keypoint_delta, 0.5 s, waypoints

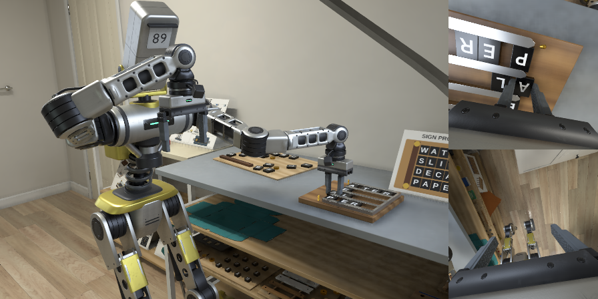R -106 212 945, 0 100 0, -70 0 -71, 110. L 369 484 1277, 0 100 0, -71 0 71, 33. Base. Camera 519, -1 24 97, 100 4 0

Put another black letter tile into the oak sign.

R500500500501500499501500499 L512500490506500492492500506 B500500500
